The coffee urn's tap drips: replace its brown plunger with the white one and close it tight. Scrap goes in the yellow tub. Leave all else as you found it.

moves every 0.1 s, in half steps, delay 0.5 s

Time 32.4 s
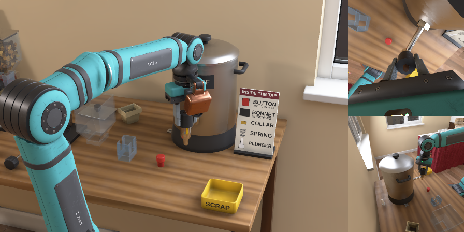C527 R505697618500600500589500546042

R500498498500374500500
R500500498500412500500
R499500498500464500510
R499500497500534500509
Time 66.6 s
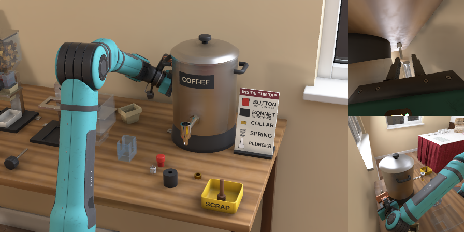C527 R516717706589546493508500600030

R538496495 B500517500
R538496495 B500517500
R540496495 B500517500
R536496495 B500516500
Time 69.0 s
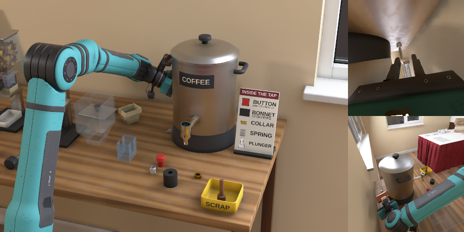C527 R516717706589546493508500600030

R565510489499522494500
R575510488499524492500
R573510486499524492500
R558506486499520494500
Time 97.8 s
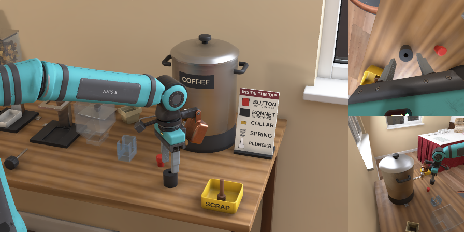C527 R494721594500600500458500591055

R498508499
hold
hold
R498498499500500500460
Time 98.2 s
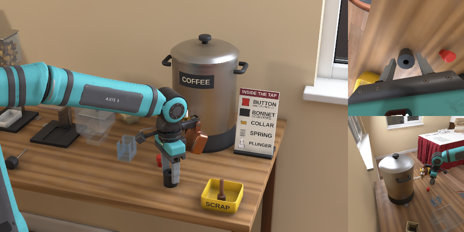C527 R494729594500600500457500590055

R498498499500500500460
R498498499500500500460
R499498497500500500490
R499498497500500500490
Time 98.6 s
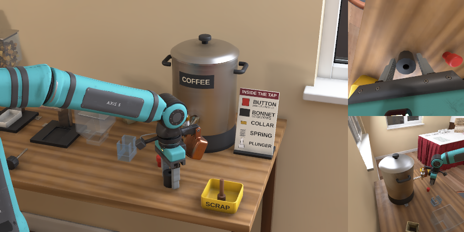C527 R493734594500600500457500590055

R498498499500500500490
hold
hold
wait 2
R499486497
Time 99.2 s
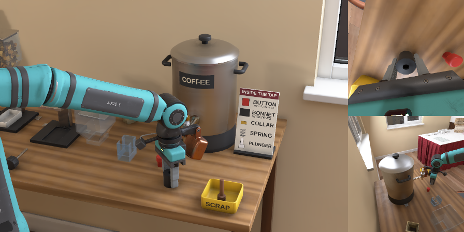C527 R494734593500600500457500590042

R499470497
R499442497
R498418499
R498396499
R498382499
R499376502
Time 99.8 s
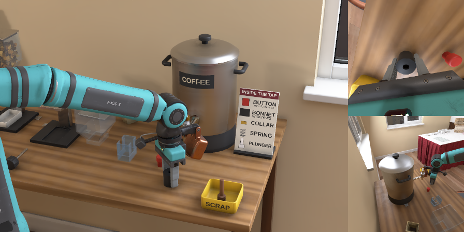C527 R494733594500600500457500590042

R501376507
R509380522
R521388541
R532402564
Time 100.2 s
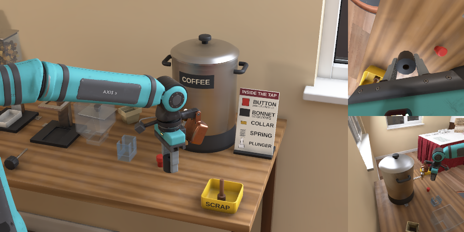C527 R494718594500600500457500590042

R538418578
R540430583
R538442578
R530464563
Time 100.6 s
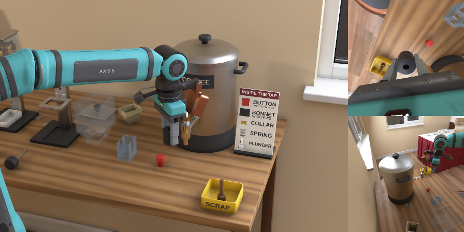C527 R494696596501600500457500590042

R521490545
R510510525
R504518511
R500514500
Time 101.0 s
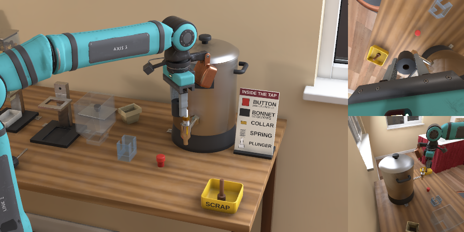C527 R501682610500600500457500590042

hold
R499500497
hold
hold
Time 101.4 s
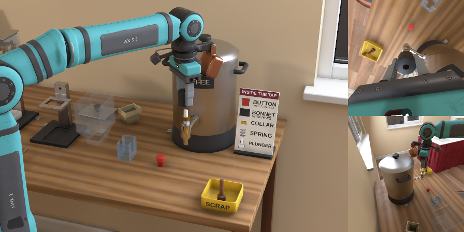C527 R505680618500600500457500590042

R498502499
R498506499
R498520499
R497532496
R497542496
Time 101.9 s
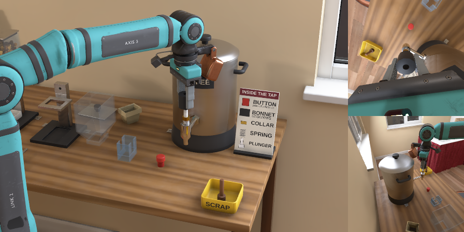C527 R505682618500600500457500590042

R499544497
R498544499
R498542499
R496536498
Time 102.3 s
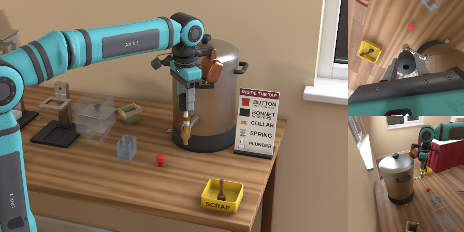C527 R506684618500600500457500590042

R497526496
R499514497
hold
hold
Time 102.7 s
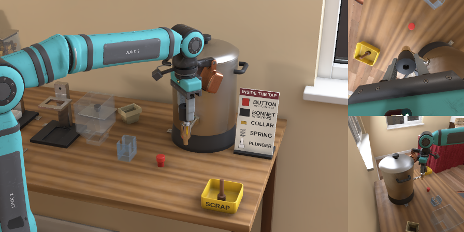C527 R506693618500600500457500590042

R499504497500546500500
R499504497500594500500
R499504497500628500500
R498502498500634500500
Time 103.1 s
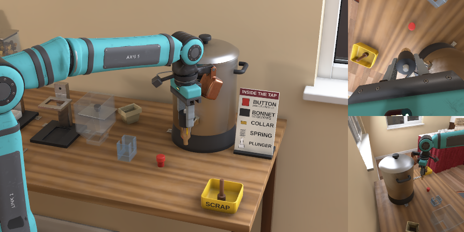C527 R505697618500600500457500590042

R498502498500636500500
R498502498500636500500
R499502498500636500500
R499502498500628500500
R499502499500588500500
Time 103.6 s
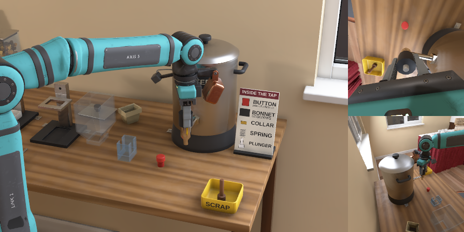C527 R505697618500600500500500600042

R498502499500538500510
R499502497500468500509
R499500497500412500500
R497496497501378498500
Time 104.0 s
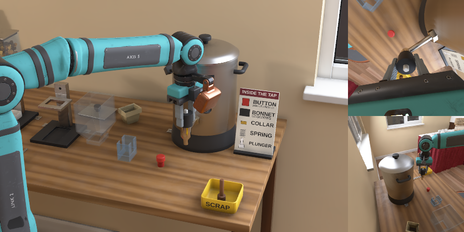C527 R505697618500600500567500574042

R498496499501368498500
R497496500500366500500
R497496499500366500500
R497498499500366500500
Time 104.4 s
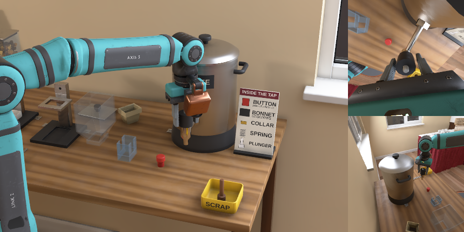C527 R506698618500600500591500540051

R497498496500372500500
R498498498500412500500
R499496498500464500460
R499496497503534499460
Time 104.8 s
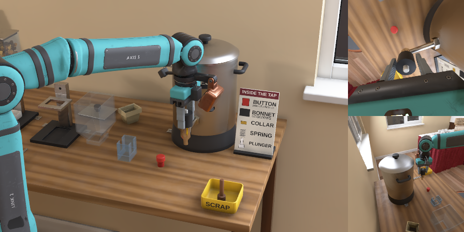C527 R506698618500600500536500593051

R499496497501590498460
R499496497500622500490
R498496498500634500490
R498496498500636500490
